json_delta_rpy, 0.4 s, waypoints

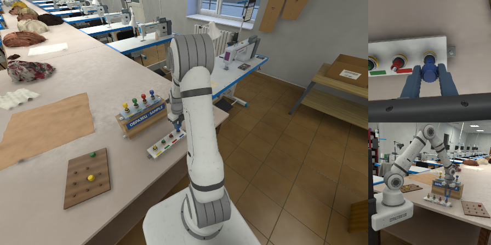R 520 -117 92, 0 0 -100, 30 -95 0, 26. Base. Camera -5 113 730, 61 -32 -73, -46 -89 0

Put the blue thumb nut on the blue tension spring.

{"arm": {"position": {"x": 0.5, "y": -0.1, "z": -6.8}, "rotation": {"roll": -0.3, "pitch": -0.3, "yaw": -0.4}, "grip": 0.12}, "base": {"forward": -0.2, "left": 0.0, "turn_left": 0.0}}
